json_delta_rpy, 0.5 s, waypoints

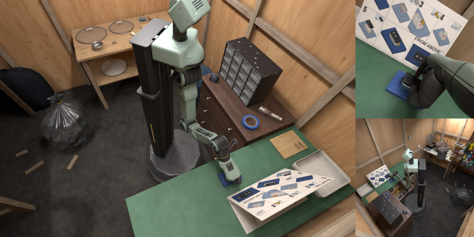R 487 -233 49, 13 10 -99, 76 -65 3, 15, tips 23 31 129, 24 79 130, 8 53 78, -14 50 70. Base. Camera 337 -664 1103, -24 51 -83, 90 43 1

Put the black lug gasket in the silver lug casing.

{"arm": {"position": {"x": -1.7, "y": 0.6, "z": -4.7}, "rotation": {"roll": -1.3, "pitch": 1.1, "yaw": 0.0}, "grip": 0.10, "thumb": {"thumb_x": -0.2, "thumb_y": 2.0, "thumb_z": -1.7}, "index": {"index_x": 0.6, "index_y": -3.6, "index_z": -1.4}, "middle": {"middle_x": 0.0, "middle_y": 0.0, "middle_z": -0.1}, "ring": {"ring_x": 0.0, "ring_y": 0.0, "ring_z": -0.1}}, "base": {"forward": 0.1, "left": 0.0, "turn_left": 0.0}}
